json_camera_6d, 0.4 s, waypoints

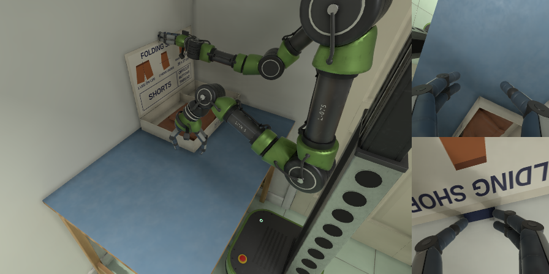R -202 -505 1199, -86 -39 34, -49 43 -75, 43, tips 0 -31 145, 12 30 146, -12 30 146. L -61 39 886, -2 77 64, -99 -9 7, 70, tips 0 45 146, 12 -43 147, -12 -43 147. Base. Camera 822, 2 -76 -65
{"right": {"position": [-0.202, -0.505, 1.199], "rotation": [-0.144, 0.813, 0.563, -0.493, 0.435, -0.754], "gripper": 0.043, "thumb": [0.000, -0.031, 0.145], "index": [0.012, 0.030, 0.146], "middle": [-0.012, 0.030, 0.146]}, "left": {"position": [-0.061, 0.039, 0.886], "rotation": [-0.114, 0.638, -0.762, -0.993, -0.090, 0.073], "gripper": 0.070, "thumb": [0.000, 0.045, 0.146], "index": [0.012, -0.043, 0.147], "middle": [-0.012, -0.043, 0.147]}, "base": [0.000, 0.000, 0.000]}

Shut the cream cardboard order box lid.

{"right": {"position": [-0.181, -0.495, 1.190], "rotation": [-0.197, 0.791, 0.580, -0.484, 0.436, -0.759], "gripper": 0.050, "thumb": [0.000, -0.034, 0.146], "index": [0.012, 0.033, 0.146], "middle": [-0.012, 0.033, 0.147]}, "left": {"position": [-0.061, 0.039, 0.885], "rotation": [-0.114, 0.637, -0.762, -0.993, -0.090, 0.073], "gripper": 0.070, "thumb": [0.000, 0.045, 0.146], "index": [0.012, -0.044, 0.146], "middle": [-0.012, -0.043, 0.147]}, "base": [0.000, 0.000, 0.000]}
